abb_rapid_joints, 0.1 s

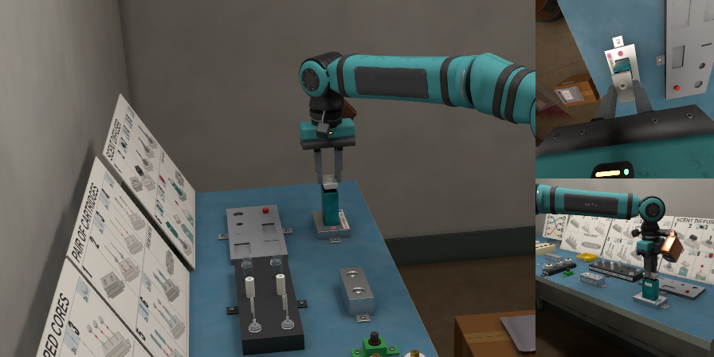R joints 38 20 76 0 83 39, 691 -493 121, 0 0 -100, 98 22 0, 29. Camera 541 1270 818, 15 -92 -37, -99 -13 -6
MoveAbsJ [38.1,20.0,76.2,0.0,83.5,39.5], vmax, fine, tool0;
g_MoveTo 28.7;

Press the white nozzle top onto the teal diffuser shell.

MoveAbsJ [38.1,20.0,76.7,0.0,83.0,39.5], vmax, fine, tool0;
g_MoveTo 18.1;
